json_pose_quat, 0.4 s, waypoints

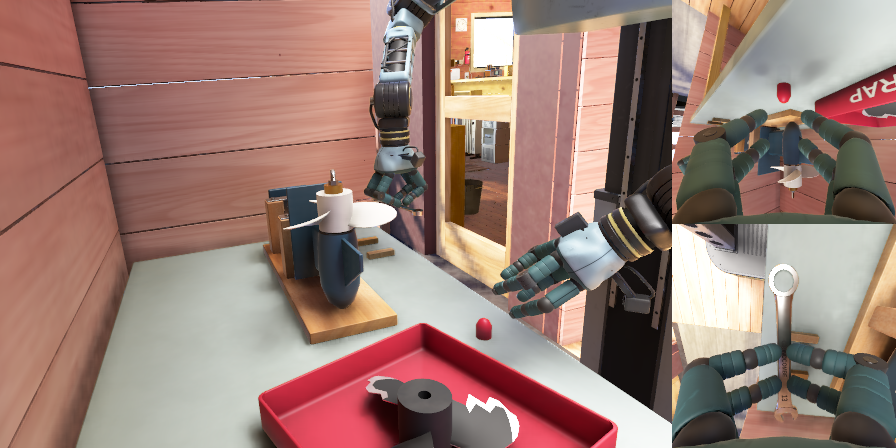R 232 -318 103, -1 0 -100, 99 16 -1, 3, tips 19 -10 108, 19 10 108, -19 10 108, -19 -10 108. L 231 61 78, 54 -57 -61, 72 69 0, 34, tips 18 25 131, 19 -25 131, -19 -24 131, -19 25 131. Base. Camera 605 536 355, -26 -92 -29, -96 29 -7
{"right": {"position": [0.232, -0.318, 0.103], "rotation": [0.003, -0.650, -0.760, 0.001], "gripper": 0.003, "thumb": [0.019, -0.010, 0.108], "index": [0.019, 0.010, 0.108], "middle": [-0.019, 0.010, 0.108], "ring": [-0.019, -0.010, 0.108]}, "left": {"position": [0.231, 0.061, 0.078], "rotation": [0.404, 0.354, 0.826, -0.173], "gripper": 0.034, "thumb": [0.018, 0.025, 0.131], "index": [0.019, -0.025, 0.131], "middle": [-0.019, -0.024, 0.131], "ring": [-0.019, 0.025, 0.131]}, "base": [0.000, 0.000, 0.000]}

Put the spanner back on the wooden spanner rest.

{"right": {"position": [0.268, -0.364, 0.031], "rotation": [0.000, -0.636, -0.772, -0.002], "gripper": 0.000, "thumb": [0.019, -0.006, 0.105], "index": [0.019, 0.005, 0.104], "middle": [-0.019, 0.003, 0.102], "ring": [-0.019, -0.004, 0.105]}, "left": {"position": [0.231, 0.060, 0.078], "ring": [-0.019, 0.024, 0.131]}}
